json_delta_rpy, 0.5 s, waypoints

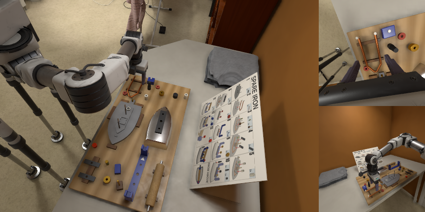R 547 237 78, 0 1 -100, 100 0 0, 72. Base. Camera 786 -374 752, -10 59 -80, 96 27 7

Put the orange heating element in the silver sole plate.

{"arm": {"position": {"x": -1.3, "y": -1.4, "z": -39.3}, "rotation": {"roll": 0.0, "pitch": 0.0, "yaw": 0.1}}}
